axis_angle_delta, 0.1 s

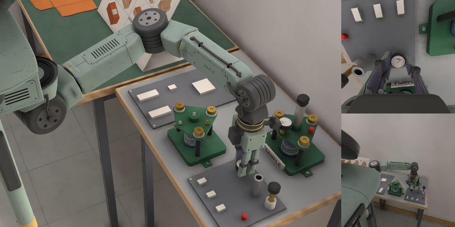R 645 -320 43, 0 0 -100, 19 98 0, 34. Base. Camera 64 -927 1005, 37 62 -69, 86 -50 1

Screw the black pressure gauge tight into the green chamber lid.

position: -0.2 0.2 0.8; gripper: 2.8
